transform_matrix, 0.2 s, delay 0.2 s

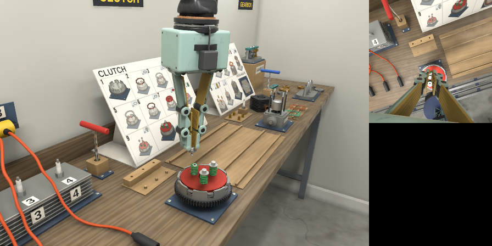R 800 -154 972, 2 1 -100, -46 -89 -2, 8. Camera 482 373 1250, 50 -79 -36, -84 -54 2
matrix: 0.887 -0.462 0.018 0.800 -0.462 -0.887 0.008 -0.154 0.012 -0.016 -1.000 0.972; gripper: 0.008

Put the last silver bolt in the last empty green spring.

matrix: 0.903 -0.430 0.001 0.794 -0.430 -0.903 0.003 -0.158 0.000 -0.003 -1.000 0.952; gripper: 0.000
